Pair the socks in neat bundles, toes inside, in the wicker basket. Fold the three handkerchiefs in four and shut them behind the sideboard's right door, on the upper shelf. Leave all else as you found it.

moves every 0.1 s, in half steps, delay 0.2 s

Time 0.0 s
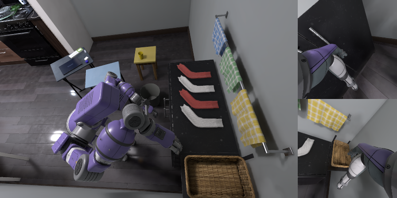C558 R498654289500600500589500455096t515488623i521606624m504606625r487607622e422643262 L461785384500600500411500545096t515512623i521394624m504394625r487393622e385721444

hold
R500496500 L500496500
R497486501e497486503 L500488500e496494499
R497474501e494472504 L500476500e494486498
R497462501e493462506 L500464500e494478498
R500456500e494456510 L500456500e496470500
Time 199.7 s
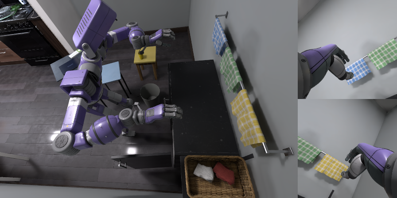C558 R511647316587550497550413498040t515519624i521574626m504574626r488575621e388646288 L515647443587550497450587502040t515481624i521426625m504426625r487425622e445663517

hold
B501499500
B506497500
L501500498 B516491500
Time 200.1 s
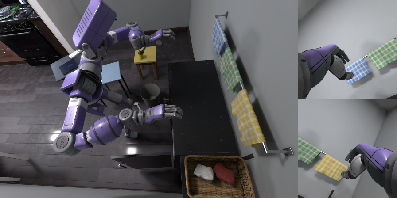C558 R511647316587549497549413498040t515519624i521574626m504574626r488575621e389648287 L515647443587550497450587502040t515481624i521426625m504426625r487425622e445663517

B528484500
L508502495500500500500 B538477501
B546473501
B551470501
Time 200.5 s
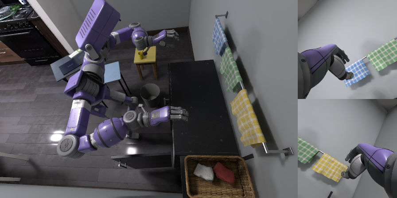C558 R524647308587550497550413498040t515519624i521574626m504574626r488575621e399648281 L528647435587550497450587502040t515481624i521426625m504426625r487425622e455663511

L503502499 B552469501
B551470501
B547472500
B540477500
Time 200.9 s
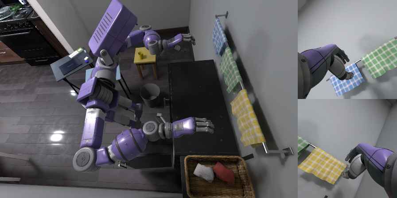C558 R544647296587550497550413498040t515519624i521574626m504574626r488575621e422648267 L548647423587550497450587502040t515481624i521426625m504426625r487425622e477663497

B530482501
B518489501
hold
hold
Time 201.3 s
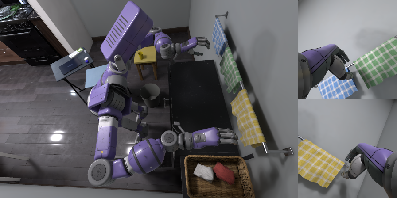C558 R559648287587550498550413498040t515519624i521574626m504574626r488575621e435648258 L563648414586550497450587502040t515481624i521426625m504426625r487425622e491663488

hold
hold
hold
hold
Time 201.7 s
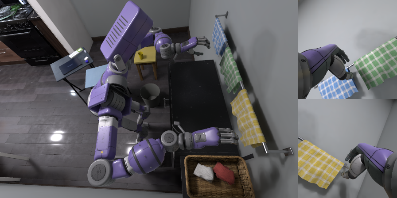C558 R557647287587550497550413498040t515519624i521574626m504574626r488575621e435648258 L561647414587550497450587502040t515481624i521426625m504426625r487425622e490663488

hold
hold
hold
R504498500t500501500m500499500r500499500 L499498480t500499500r500501500
R509494499 L496494460t500494499i500502500m500501500
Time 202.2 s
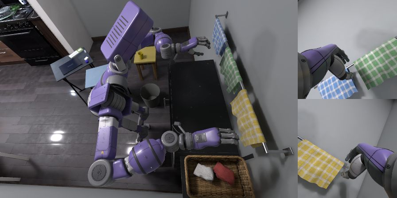C558 R558647287587550497550413498040t515519624i521574626m504574626r488575621e435648258 L562647414587550497450587502040t515481624i521426625m504426625r487425622e490663488

R512492496 L498490439t500499500i500501500
R516492493 L499488425e554500427
R517492494 L500488418e555496420
R519490496 L501488419e547498417
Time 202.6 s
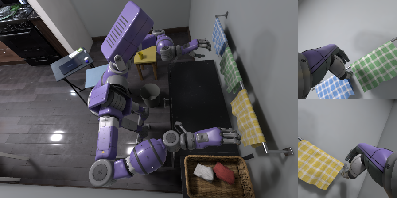C558 R560646287587550497550413498039t515520624i521574626m504573625r488574621e438647258 L561645402587550497450587502037t515479624i521427625m504427625r487426622e500665477

R519490496 L504490422e539498421
R518490498 L505490420500502500500e533494421
R517494496500502500500 L509492422e527492425
R519494496 L511494421e523492423
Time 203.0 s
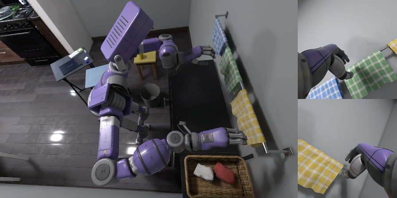C558 R564644286587550497550413498038t515520624i521574626m504573625r488574621e441645258 L563643385587550497450587502037t515479624i521427625m504427625r487426622e509664459

R518496498 L514496424e516494425
R518494498 L517494423e513492428
R520494497 L517496423e509490426
R520496497 L521498424e506490429
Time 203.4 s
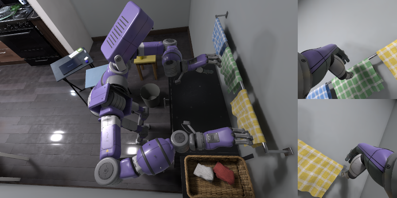C558 R568643286587550497550413498038t515520624i521574626m504573625r488574621e445643259 L566642370587550497450587502037t515479624i521427625m504427625r487426622e514662442

R520496499 L523496423e502488428
R518496498 L527496425e497488430
R518496498 L529498425e496478434
R520496499 L530498428e495462436
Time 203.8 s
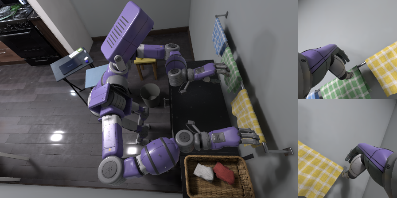C558 R572642285587550497550413498038t515520624i521574626m504573625r488574621e449641260 L571641353587550497450587502037t515479624i521427625m504427625r487426622e515659426

R518498498 L527500442e495458451
R513498501 L521498457e495462464
L511500478e496480481
hold
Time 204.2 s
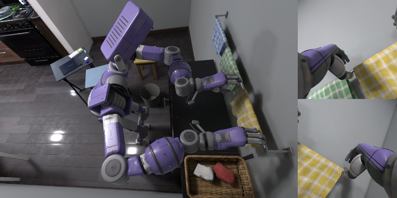C558 R576641285587550497550413498038t515520624i521574626m504573625r488574621e452640260 L577641339587550497450587502037t515479624i521427625m504427625r487426622e514651415

hold
R500500500
hold
hold
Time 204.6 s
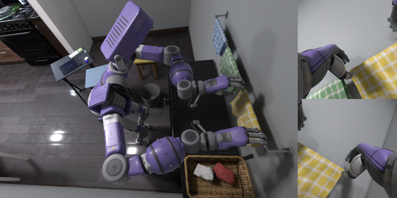C558 R576641285587550497550413498038t515520624i521574626m504573625r488574621e452639260 L578641337587550497450587502037t515479624i521427625m504427625r487426622e514650414

hold
R497500501
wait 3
R503506499500500494500 L503506499498500493500e501500498
R503512497499500487500 L503512499499500485500e501502503
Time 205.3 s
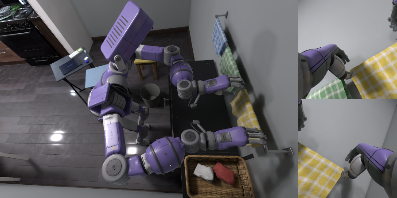C558 R576641285587550497550413498038t515520624i521574626m504573625r488574621e452640260 L578641337587550497450587502037t515479624i521427625m504427625r487426622e514650414

R508518497498500478500 L506518500500500478500e501510503
R511522498498500471500 L513520501497500473500e499518497
R518522498499500470500 L519522501496500471500e497522497
R522518498499500470500 L522520500499500470500
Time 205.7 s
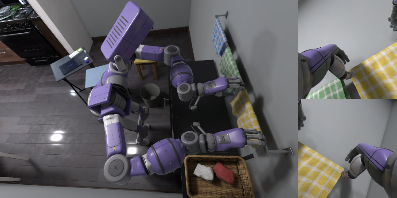C558 R577644285592539496539408499038t515520624i521574626m504573625r488574621e455643261 L579643337592539497461592502037t515479624i521427625m504427625r487426622e514652414

R526516499499500476500 L524516499499500476500
R528512500498500482500 L527512497498500482500
R529508498 L529510498
R524506499 L526506499
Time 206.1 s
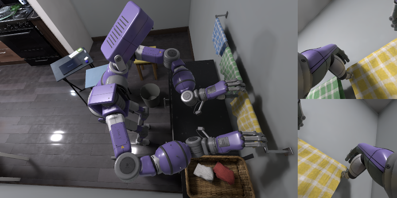C558 R583647284598520496520402499038t515520624i521574626m504573625r488574621e463646264 L585646337598520496480598501037t515479624i521427625m504427625r487426622e513656412

R513500499500500500500 L515502499
R504500500
hold
hold
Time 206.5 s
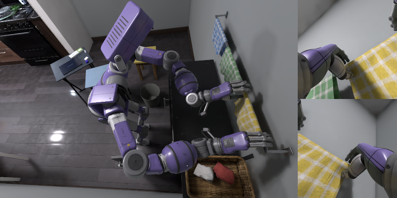C558 R587647284598517496517402499038t515520624i521574626m504573625r488574621e467646265 L589647337598517496483598501037t515479624i521427625m504427625r487426622e512657410

hold
hold
hold
hold
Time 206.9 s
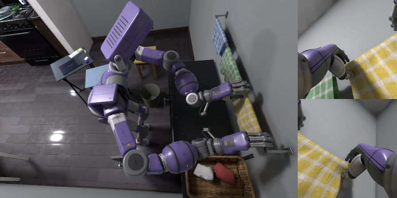C558 R587647284598517496517402499038t515520624i521574626m504573625r488574621e467646265 L589647337598518496482598501037t515479624i521427625m504427625r487426622e512657410

hold
hold
hold
hold
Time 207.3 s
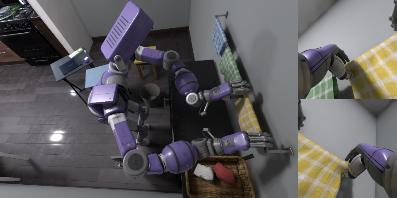C558 R587647284598517496517402499038t515520624i521574626m504573625r488574621e467646265 L589647337598518496482598501037t515479624i521427625m504427625r487426622e512657410

hold
hold
hold
hold
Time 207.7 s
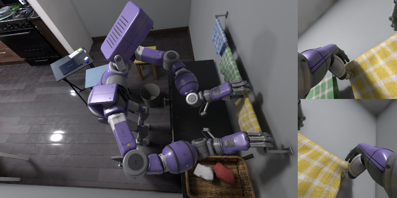C558 R587647284598517496517402499038t515520624i521574626m504573625r488574621e467646265 L589647337598518496482598501037t515479624i521427625m504427625r487426622e512657410

hold
Rt500502500i500496500m500497500r500498500 Lt500498500i500501500m500502500r500503500
Rt500505500i500493500m500495500r500496500 Lt500495500i500504500m500504500r500505500
Ri500493500m500495500r500496500 Lm500504500r500505500
Rt500504500i500493499m500495500r500496500 Lt500496500i500504500m500504500r500505500
